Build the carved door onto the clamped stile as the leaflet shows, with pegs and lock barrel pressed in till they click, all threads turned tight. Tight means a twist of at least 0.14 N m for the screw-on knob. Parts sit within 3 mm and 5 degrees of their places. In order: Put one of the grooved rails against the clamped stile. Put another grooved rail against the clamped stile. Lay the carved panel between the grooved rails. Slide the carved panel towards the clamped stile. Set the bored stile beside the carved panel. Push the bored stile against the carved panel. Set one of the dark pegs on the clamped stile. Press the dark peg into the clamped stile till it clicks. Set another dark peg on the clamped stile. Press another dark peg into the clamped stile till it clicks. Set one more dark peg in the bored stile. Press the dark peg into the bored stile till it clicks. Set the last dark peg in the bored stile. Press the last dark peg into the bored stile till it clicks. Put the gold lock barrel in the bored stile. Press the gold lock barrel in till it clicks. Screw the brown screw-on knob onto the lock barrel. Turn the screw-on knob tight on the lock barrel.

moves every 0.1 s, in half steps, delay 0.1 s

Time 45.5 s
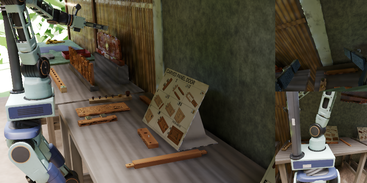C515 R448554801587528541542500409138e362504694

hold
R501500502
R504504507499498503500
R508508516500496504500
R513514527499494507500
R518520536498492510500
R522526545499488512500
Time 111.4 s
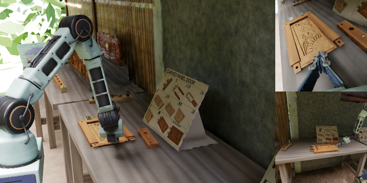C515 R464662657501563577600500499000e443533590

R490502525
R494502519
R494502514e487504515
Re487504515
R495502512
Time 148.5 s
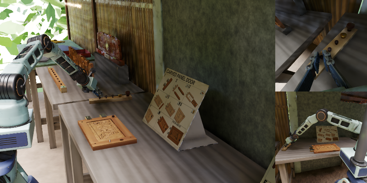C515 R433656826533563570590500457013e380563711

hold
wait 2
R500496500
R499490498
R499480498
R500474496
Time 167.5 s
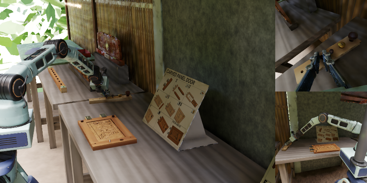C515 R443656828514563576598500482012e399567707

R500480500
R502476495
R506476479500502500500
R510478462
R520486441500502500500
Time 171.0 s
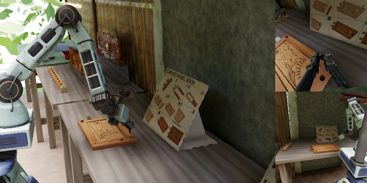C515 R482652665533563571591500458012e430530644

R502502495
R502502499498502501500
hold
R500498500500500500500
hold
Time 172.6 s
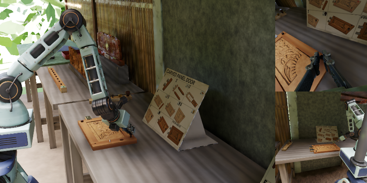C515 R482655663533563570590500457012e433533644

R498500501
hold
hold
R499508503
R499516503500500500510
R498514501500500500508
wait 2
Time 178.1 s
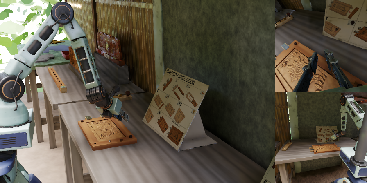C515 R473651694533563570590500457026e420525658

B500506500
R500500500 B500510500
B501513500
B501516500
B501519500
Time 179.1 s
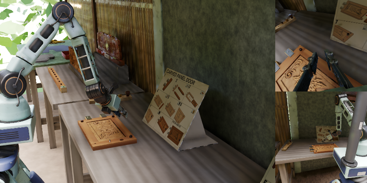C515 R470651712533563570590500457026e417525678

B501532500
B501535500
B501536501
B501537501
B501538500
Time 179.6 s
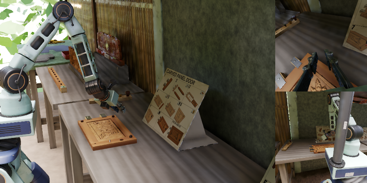C515 R467651733533563570590500457026e414525696

B502540500
B502540500
B501539500
B501538500
B501538500
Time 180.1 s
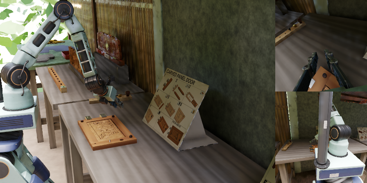C515 R464651752533563570590500457026e410525718

B502537500
B502536500
B501535500
B501535500
R500500500 B501533500
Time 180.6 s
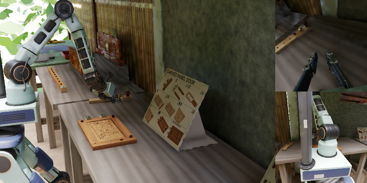C515 R461651771533563570590500457026e407525737

B501530501
B501527501
B501525500
B501523500
B501519500
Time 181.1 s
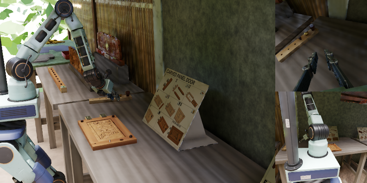C515 R458651788533563570590500457026e405525752

B500517500
B500514500
B500511500
B501507500
B500504500
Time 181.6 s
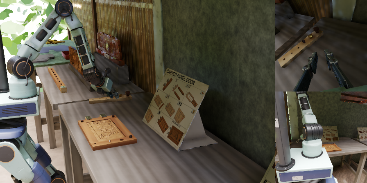C515 R457651795533563570590500457026e404525759

hold
hold
hold
hold
hold
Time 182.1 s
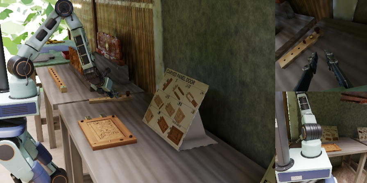C515 R457651795533563570590500457026e404525759

R498500510
R494500523
R487498542
R484498557500502500500
R480498572
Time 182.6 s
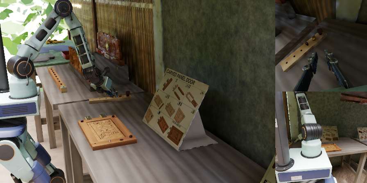C515 R455651803533563570590500457026e401525762

R476498583
R476498579
R481498565
R486498549
R492500529
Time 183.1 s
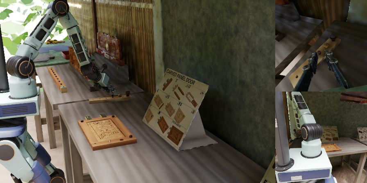C515 R450650822534563570590500457026e395525770

R495500513
hold
hold
R504508509
R509514518
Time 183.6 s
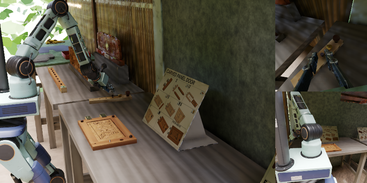C515 R450651825534563570590500457026e394525771

R510522524
R509524522
R507522514
R505514506
hold
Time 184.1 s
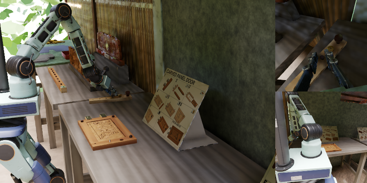C515 R452656829534563570590500457026e397531775

hold
R499500498500500500481
hold
hold
hold
hold
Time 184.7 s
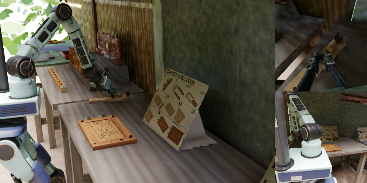C515 R452657829534563570590500457013e397531776

hold
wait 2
R500496500
R500490500
R500482500
R500474496
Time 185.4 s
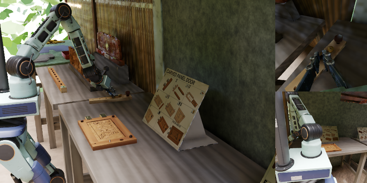C515 R452654829534563570590500457012e396529774

R498474479500502500500
R500478460500506500500
R502486432500512500500
R506492412500516500500
R511496399500518500500
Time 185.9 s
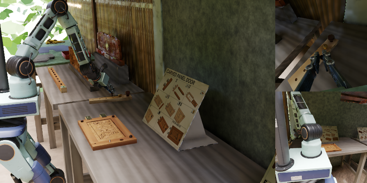C515 R452649812541563566585500448012e394523768

R516500396500516500500
R526500394500518500500
R533500399500518500500
R537500399500518500500
R539502398498518501500
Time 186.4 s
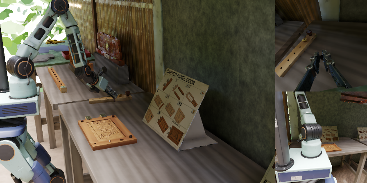C515 R458649786550563560577500436012e399522759

R540500400498518501500
R535500398500518500500
R529500396500518500500
R524500395500518500500
R518500391499518498500
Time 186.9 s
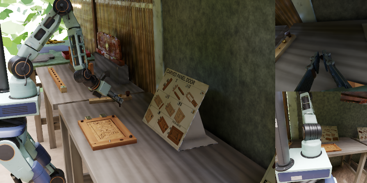C515 R466649758559563550565500424012e406523749

R513500391499518498500
R507500392500516500500
R500500391500516500500
R493500390500518500500
R486500391498518501500
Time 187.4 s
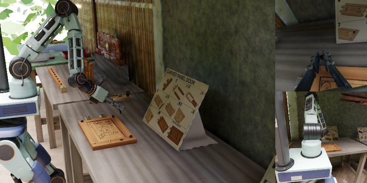C515 R466649728567563540552500414012e412526736

R481500393498518501500
R477500395500518500500
R470500394500518500500
R464500395500516500500
R457500399500518500500
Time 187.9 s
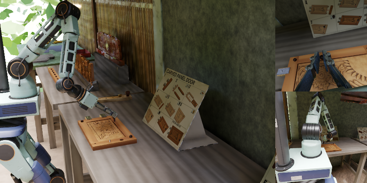C515 R458649700572563529537500407012e415528721

R454500402500520500500e510516448
R452500403500520500500
R452502403500520500500
R455502400498520501500
R463504402498520501500
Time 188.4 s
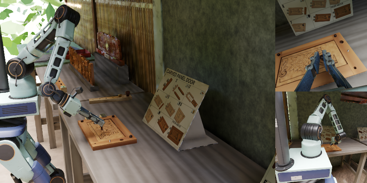C515 R444649673576563515520500402012e416533705

R477508404500518500500
R486510413500516500500
R492510435500512500500
R498506461498508501500
R500502482498506501500
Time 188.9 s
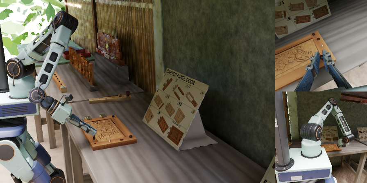C515 R440651653577563506507500400012e416538694

hold
R500500500
hold
hold
R504504498
R505508497
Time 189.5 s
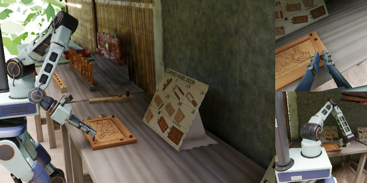C515 R440652652577563505506500400012e416538694

R507510496
R507512496
R504512498
R502512499
R500510500
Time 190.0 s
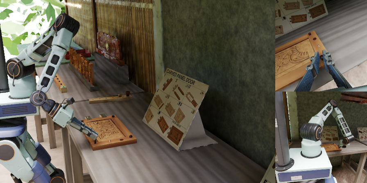C515 R442655652577563505506500400012e417541693

R500510500
hold
hold
hold
R500512500
R500518500500500500510
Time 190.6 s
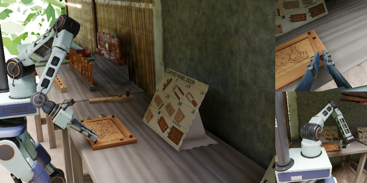C515 R441656652578563505506500400012e418542692

R500516500500500500508
hold
hold
hold
R500492500e502498508
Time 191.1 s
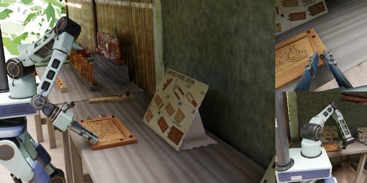C515 R441658652578563505506500400021e419544691

R500486500
R500484500
R500486500
hold
hold
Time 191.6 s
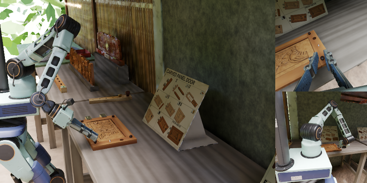C515 R441655652577563505506500400021e418541693

hold
R498500501500500500479
hold
R500500500
hold
hold
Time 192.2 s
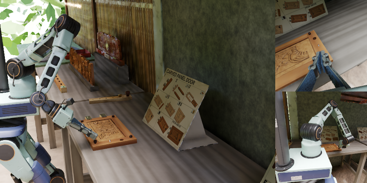C515 R441655652578563505506500400000e418541693

hold
R500504500
R500510500
R500516500
R500520500
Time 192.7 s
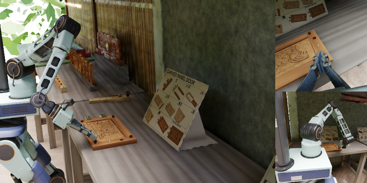C515 R441656652578563505506499400000e418543692

R500526500
R500530500
R502526499
hold
hold
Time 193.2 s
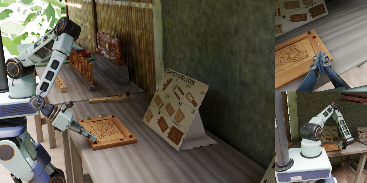C515 R441657652579561505506499400000e419545690

R503518501
R503508501
R503492510
R504474522501498502524
R509462545
R516466564500496500500
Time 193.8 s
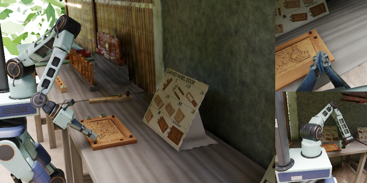C515 R442654655578563505507500400003e417538697

R533478577500494500500
R550488584500492500500
R562496585502492499500
R567498585501494497500
R567500585499494498500
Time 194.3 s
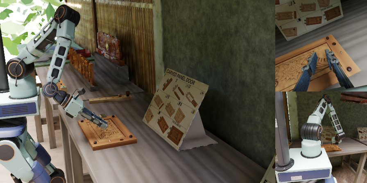C515 R457650679578562510513500401030e416530714

R562498590499494498500
R557500593502494499500e495492567
R550500598502494499500
R544500603499494498500
R537500602499494498500
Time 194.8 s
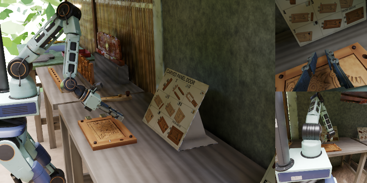C515 R471650702578561514518500402030e415528733

R529500604
R523500607502494499500
R514500607501494497500
R508500607501494497500
R501500611500494500500
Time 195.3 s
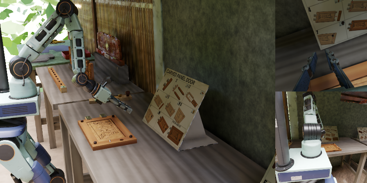C515 R479650733578560519523500403030e409526749

R496500609500494500500
R488500606501494497500e464504571
R480500608501492497500e457506579
R472500607499492498500e447508582
R470500602499494498500e441508576
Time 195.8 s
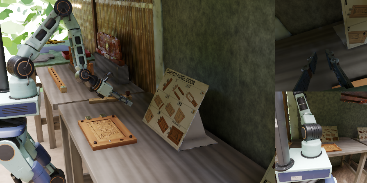C515 R477649760577559523529500404030e398526769

R465502602502494499500e433512573
R464500603502494499500e432510562
R464500604499494498500e429510559
R466500604499494498500e425514557
R466502604502494499500e428516549
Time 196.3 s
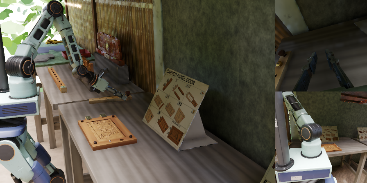C515 R468650789576559527534499406030e379529787

R466502604502494499500e423520547
R467500605501492497500e425522542
R465500602e432520534
R468502594500494500500e431526532
R471504586500494500500
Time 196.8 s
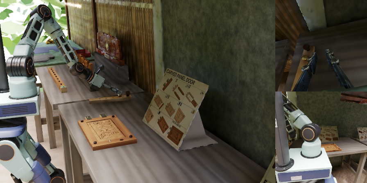C515 R460650817575558532539500408030e360535798

R479504562501496497500
R487502537
R495500516500498500500
R500500504
hold
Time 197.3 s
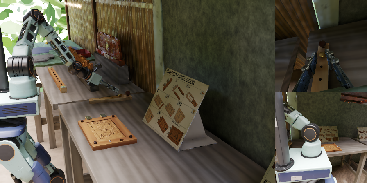C515 R456650830574557534542499409030e354538801

R500500500
R500500500
R509506505
R519514511
R524522513
